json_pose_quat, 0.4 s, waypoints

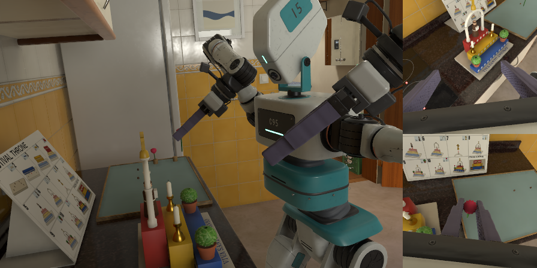R 445 -46 241, 64 -40 -65, -51 -86 2, 25. L 411 437 310, 50 -59 -64, -76 -64 0, 128. Base. Camera 713 867 450, -34 -92 -22, -93 36 -8
{"right": {"position": [0.445, -0.046, 0.241], "rotation": [0.121, 0.878, -0.238, 0.397], "gripper": 0.025}, "left": {"position": [0.411, 0.437, 0.310], "rotation": [0.178, 0.821, -0.382, 0.384], "gripper": 0.128}, "base": [0.000, 0.000, 0.000]}

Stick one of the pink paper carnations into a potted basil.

{"right": {"position": [0.466, 0.044, 0.248], "rotation": [0.025, 0.911, -0.028, 0.412]}}
